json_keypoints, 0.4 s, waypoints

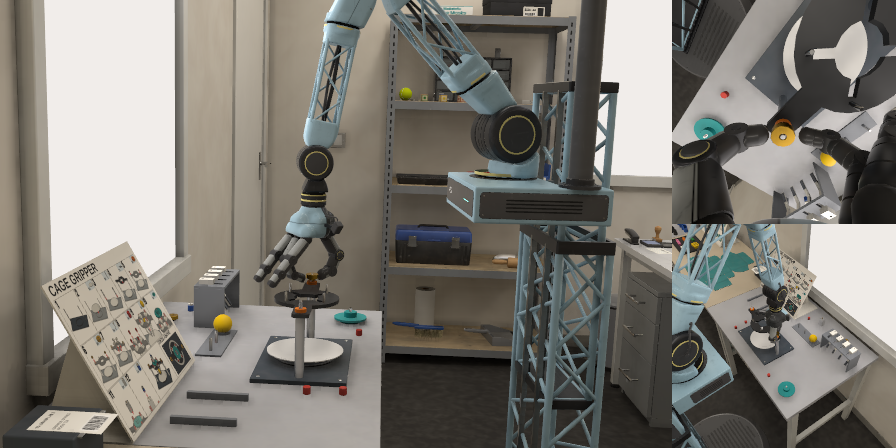R 519 77 160, 1 0 -100, 82 57 0, 36, tips 0 -31 158, 30 125 157, 0 29 160, -30 125 157. Base. Camera 515 1873 574, -3 -99 -15, -100 2 3
{"arm": {"points": [517.9, 76.8, 279.7, 495.6, 60.8, 159.6, 541.5, 92.9, 159.8], "thumb": [0.0, -30.8, 157.5], "index": [30.3, 125.1, 156.6], "middle": [0.0, 28.6, 159.9], "ring": [-30.3, 124.8, 156.8]}, "base": [0.0, 0.0, 0.000]}

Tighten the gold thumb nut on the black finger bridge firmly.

{"arm": {"points": [518.6, 77.5, 279.5, 517.7, 49.1, 159.7, 519.5, 104.8, 159.4], "thumb": [0.0, -30.7, 157.6], "index": [30.3, 125.1, 156.7], "middle": [0.0, 28.4, 160.0], "ring": [-30.3, 125.9, 156.6]}}
